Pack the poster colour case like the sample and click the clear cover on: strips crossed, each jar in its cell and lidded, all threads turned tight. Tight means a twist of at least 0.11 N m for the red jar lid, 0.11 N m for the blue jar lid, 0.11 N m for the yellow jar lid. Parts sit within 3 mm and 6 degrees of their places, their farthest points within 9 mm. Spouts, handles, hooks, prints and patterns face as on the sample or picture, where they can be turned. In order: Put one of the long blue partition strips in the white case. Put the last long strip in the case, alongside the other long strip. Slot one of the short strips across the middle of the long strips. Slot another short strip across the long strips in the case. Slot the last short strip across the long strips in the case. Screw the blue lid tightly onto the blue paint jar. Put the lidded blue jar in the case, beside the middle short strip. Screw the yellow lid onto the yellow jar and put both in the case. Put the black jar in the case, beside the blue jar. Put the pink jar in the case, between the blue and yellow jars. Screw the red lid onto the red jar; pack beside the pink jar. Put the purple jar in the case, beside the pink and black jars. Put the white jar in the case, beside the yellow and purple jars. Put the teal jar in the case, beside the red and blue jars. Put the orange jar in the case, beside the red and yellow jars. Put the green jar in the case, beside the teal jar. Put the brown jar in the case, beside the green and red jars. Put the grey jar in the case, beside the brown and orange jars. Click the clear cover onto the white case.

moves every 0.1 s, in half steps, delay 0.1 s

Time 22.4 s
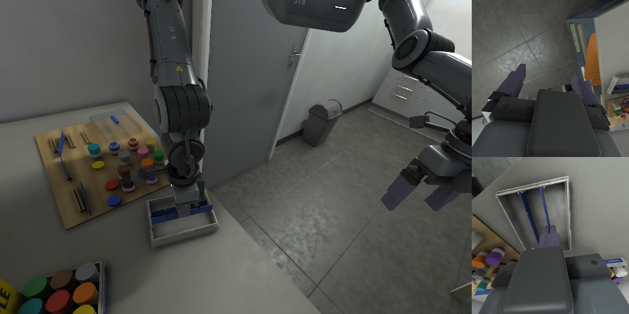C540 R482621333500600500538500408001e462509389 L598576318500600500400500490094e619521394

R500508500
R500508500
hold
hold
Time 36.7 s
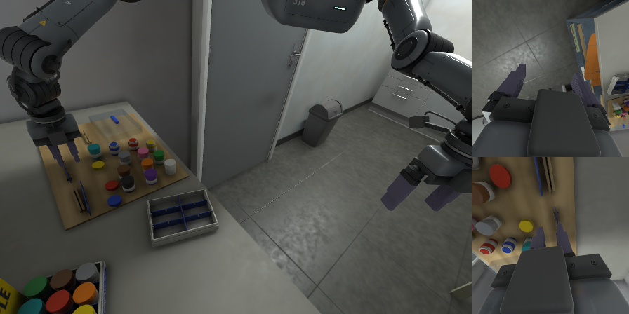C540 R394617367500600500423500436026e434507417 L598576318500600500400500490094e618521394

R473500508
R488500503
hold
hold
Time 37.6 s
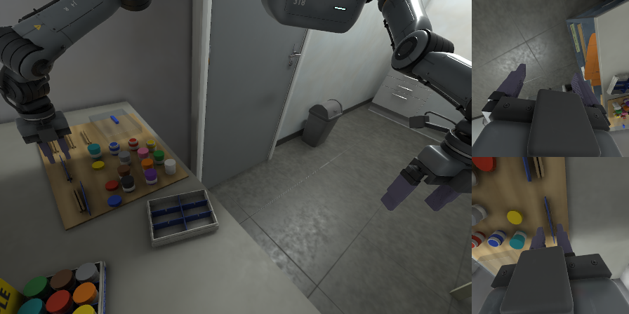C540 R388618368500600500424500435026e438511413 L598576318500600500400500490094e618521394

R498534499e531538483
R498532499e532540486
R500524500500500500474e525534491
R500514500e515520496
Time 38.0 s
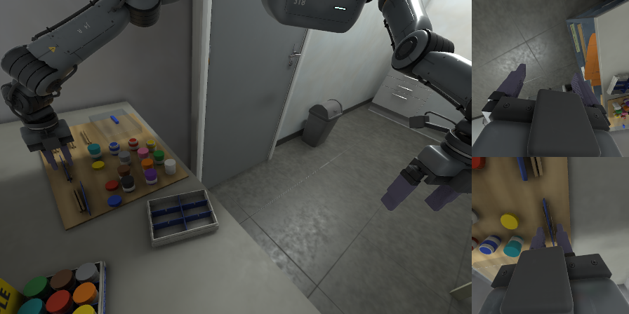C540 R388625368500600500424500435026e444519410 L598576318500600500400500490094e618521394

R500508500e507510499
Re503504499
hold
hold
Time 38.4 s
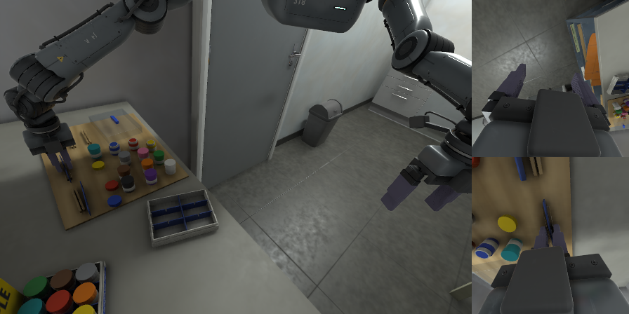C540 R388627368500600500424500435007e446522409 L598576318500600500400500490094e618521394

hold
hold
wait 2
R498484499e478470506
R500466500e459446515
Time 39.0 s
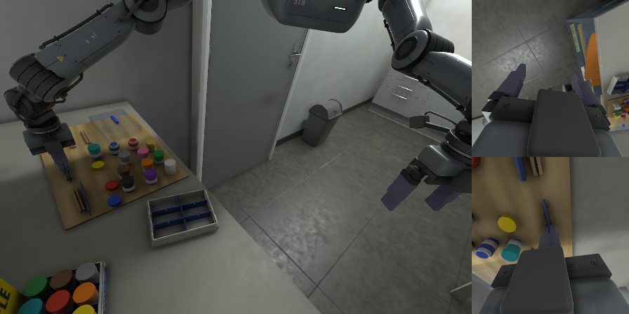C540 R388627368500600500424500435001e446522409 L599576318500600500400500490094e618521394

R512450497500502500500
R536444492
R564452484500504500500
R588468477500508500500
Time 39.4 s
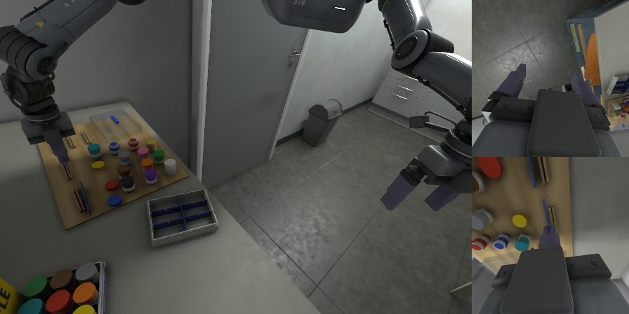C540 R393616367500600500423500436001e435508415 L598576318500600500400500490094e618521394

R602486474501508498500
R605496473501508498500
R605502473500510500500
R603502473500510500500
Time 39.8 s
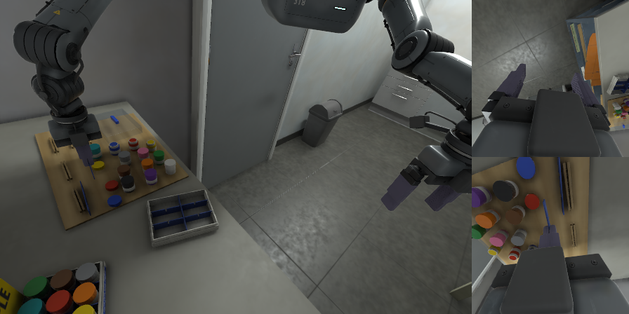C540 R415613361500600500419500441001e430502421 L598576318500600500400500490094e618521394

R603502473501510498500
R603500473501510498500e516504474
R603500473501508498500e520504469
R603500473500508500500
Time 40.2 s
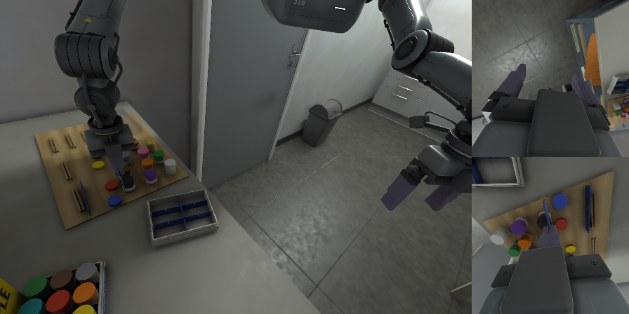C540 R438613355500600500415500447001e432503417 L598576318500600500400500490094e618521394

R603500473500510500500
R602502474501510498500
R601500472500508500500
R601500472500508500500
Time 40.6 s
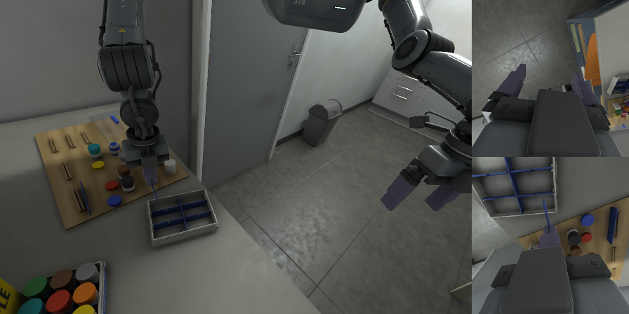C540 R461613349500600500411500454001e438506410 L598576318500600500400500490094e619521394

R603500473500510500500e546514454
R598504475500510500500e551516452
R584512477500508500500e547516461
R564522484
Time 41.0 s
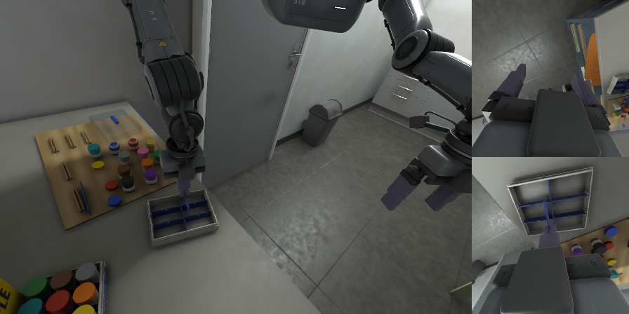C540 R483614343500600500408500460001e448510400 L599576318500600500400500490094e619521394

R534528491500502500500
R512530498
R500522500
R498512499
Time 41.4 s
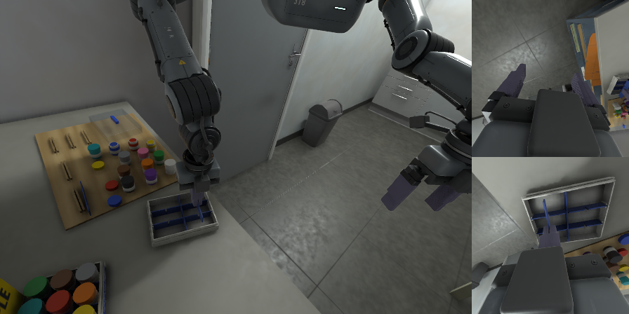C540 R489620342500600500408500462001e455514396 L598576318500600500400500490094e618521394

hold
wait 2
R500500500
R502502501
R503506499
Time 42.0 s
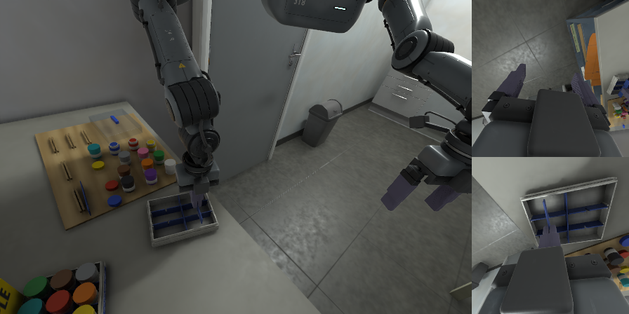C540 R489620341500600500408500462001e456515396 L598576318500600500400500490094e618521394

R503508499
R500510500
R497512501
R499512502
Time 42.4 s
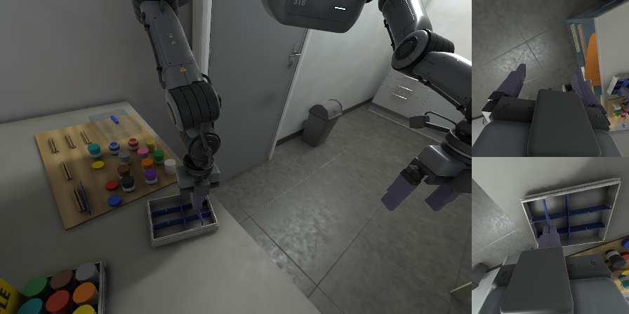C540 R489622341500600500408500461001e457515395 L599576318500600500400500490094e618521394

R500510500
R500512500
R499514502
R499514502
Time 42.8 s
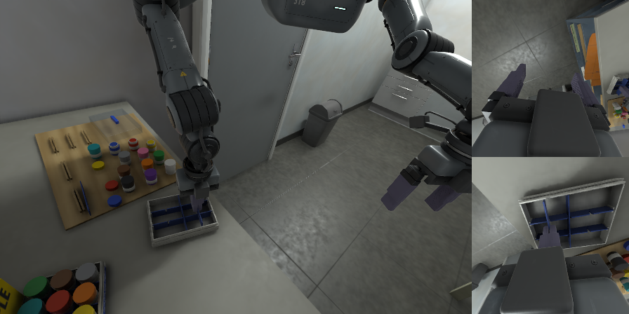C540 R489625341500600500408500461001e457516395 L598576318500600500400500490094e618521394

R499514502
R501514503
R501514503
hold
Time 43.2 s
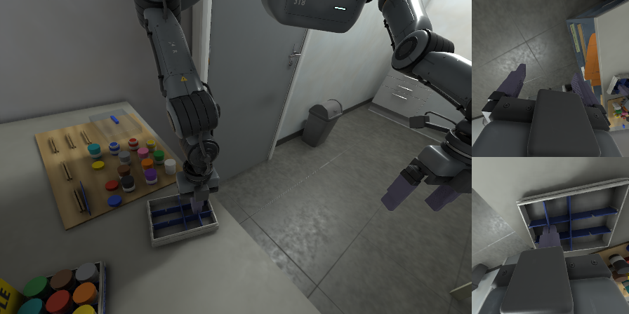C540 R489627341500600500408500462001e458518395 L598576318500600500400500490094e618521394

R499506502
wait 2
R499502502500500500513
R499500502
hold
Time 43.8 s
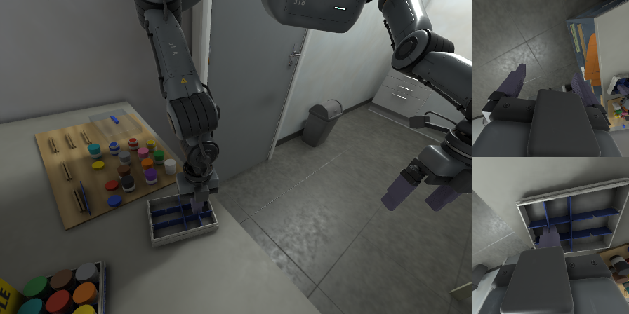C540 R489628341500600500408500461001e458518395 L598576318500600500400500490094e618521394

R500498500
hold
hold
hold
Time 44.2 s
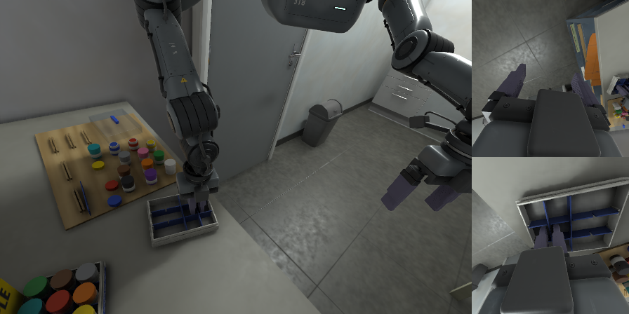C540 R489627342500600500408500461014e458518395 L598576318500600500400500490094e618521394

hold
R498484499
R494464499
R472454499500498500500
R447456501500496500512
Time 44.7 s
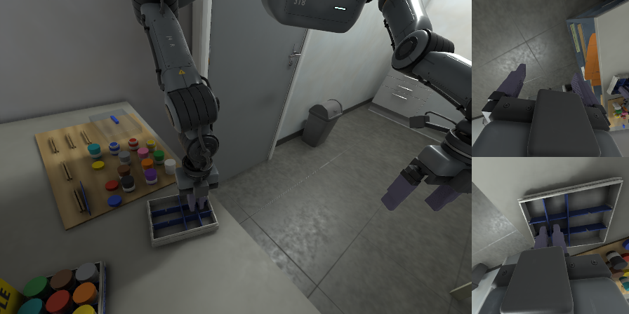C540 R488622341500600500408500461014e456516396 L599576318500600500400500490094e618521394

R419470502500492500500
R398484504500490500500
R390494503502490501500e468478523
R390500503500490500500e473478517
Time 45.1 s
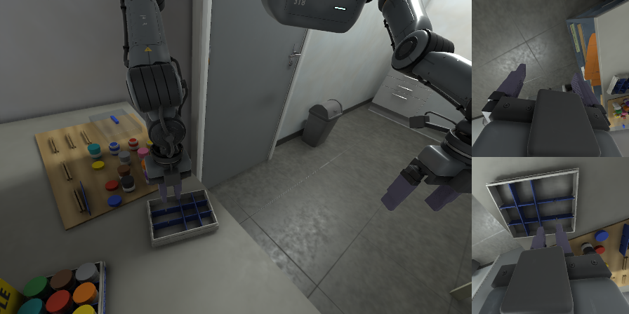C540 R469616342500600500410500456026e448511401 L598576318500600500400500490094e618521394

R388502502500490500500e479488519
R389502505500490500500e485494515
R390502503500490500500
R391502501500490500500
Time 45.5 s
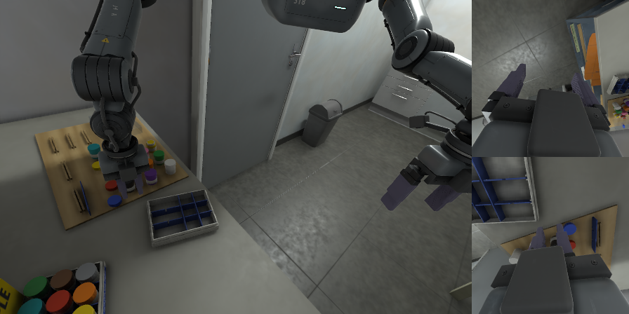C540 R445617343500600500414500449026e443508405 L598576318500600500400500490094e619521394

R390502503500490500500
R396502503500490500500
R419502502499492502500
R444500500499494502500
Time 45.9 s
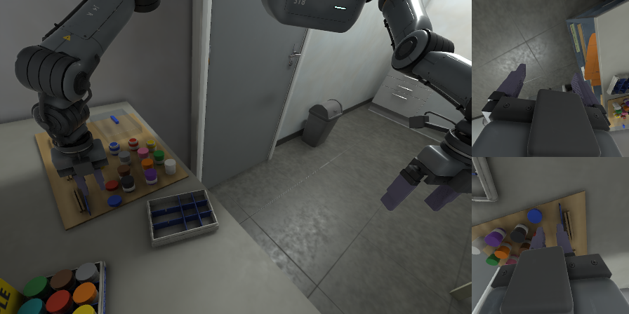C540 R422617343501600500418501443026e445509403 L598576318500600500400500490094e619521394

R470500500
R487500499
hold
hold
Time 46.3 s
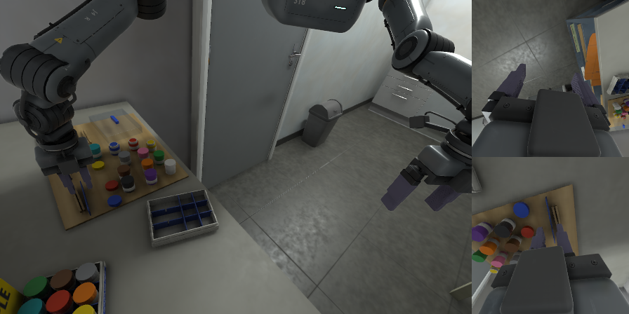C540 R416617343500600500419500441026e450512399 L598576318500600500400500490094e619521394

hold
R497512501
R497522503e519520491
R499530502e530528487
R497534501
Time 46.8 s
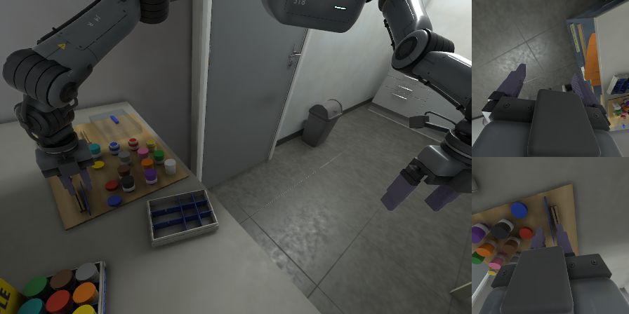C540 R415620343500600500419500441026e452514398 L598576318500600500400500490094e618521394

R500530500
R500524500500500500474
R499514497
R501508498
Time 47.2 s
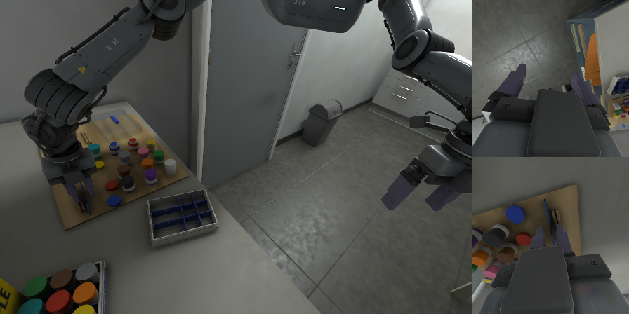C540 R415626344500600500419500441026e460521396 L599576318500600500400500490094e618521394

hold
hold
hold
hold
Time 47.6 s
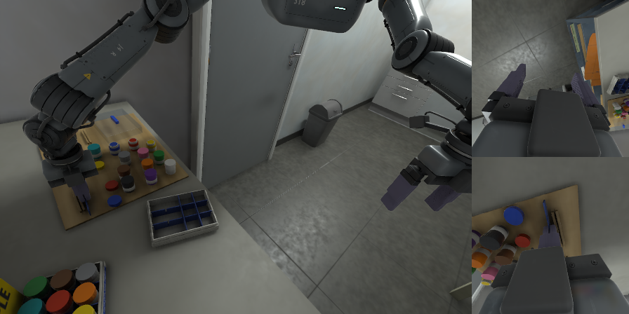C540 R415627343500600500419500441001e461523396 L598576318500600500400500490094e618521394

R499484502e470470504
R502468501e447446512
R511448496500502500500
R535442495500504500500
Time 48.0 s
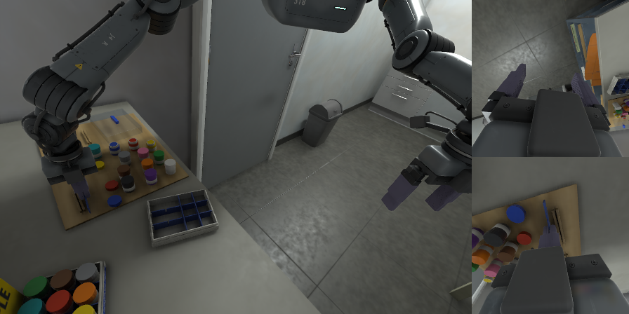C540 R415624343500600500419500441001e455517397 L599576318500600500400500490094e619521394

R565452491500508500500
R589470486500510500500
R604488482501512498500
R606496480501512498500
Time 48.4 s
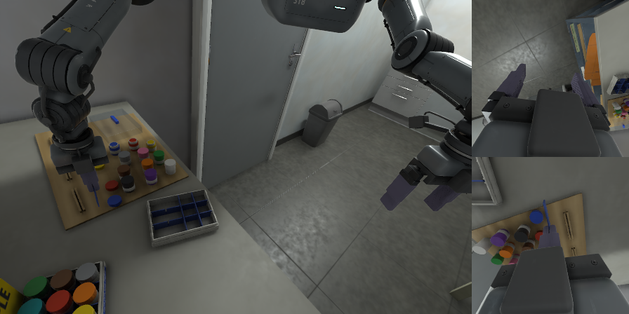C540 R428613341499600499416499446001e443506403 L598576318500600500400500490094e619521394

R606500482501512498500
R605502484500514500500
R605504484502514501500
R603506483501512498500e532506470
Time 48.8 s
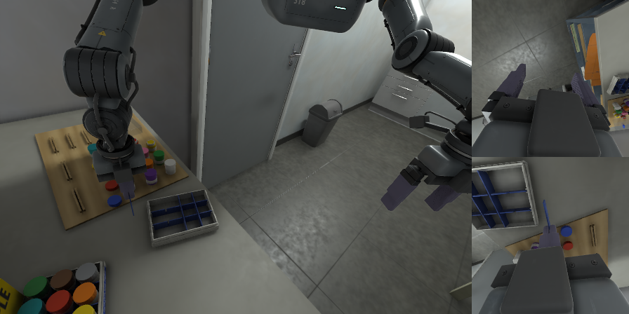C540 R451613337500600500411499454001e446507401 L598576318500600500400500490094e619521394

R585512484501510498500e533510473
R561520489500508500500e531516479
R535528495
R512532498
